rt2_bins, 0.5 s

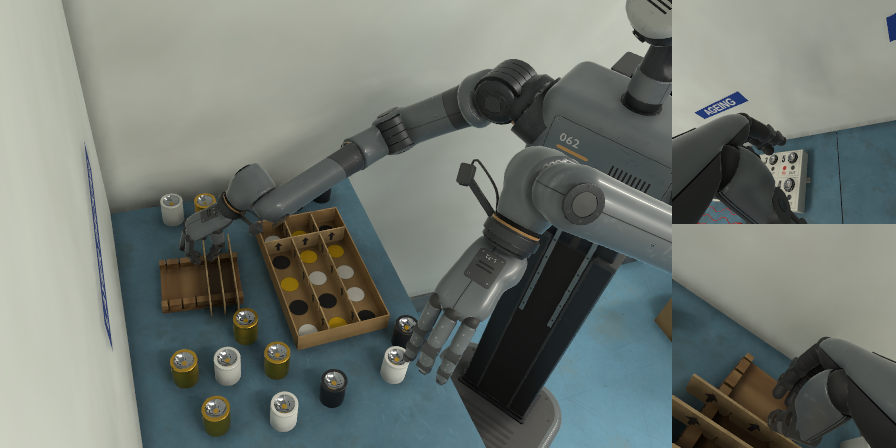R 502 -619 102, 3 -3 -100, 78 -62 4, 12, tips 17 32 124, 25 61 124, 6 61 124, -13 41 67. L 619 -20 535, 0 0 -100, -100 0 0, 96, tips 17 13 122, 29 -106 123, 6 -107 125, -18 -107 121. Base. Camera 1102 118 1186, -58 -39 -71, -63 77 9

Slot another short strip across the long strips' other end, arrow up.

0 125 130 99 128 128 130 223 128 128 128 128 128 128 128 128 128 128 128 128 128 128 128 128 128 128 0 128 128 128 128 128 128 128 128 128 128 128 128 128 128 128
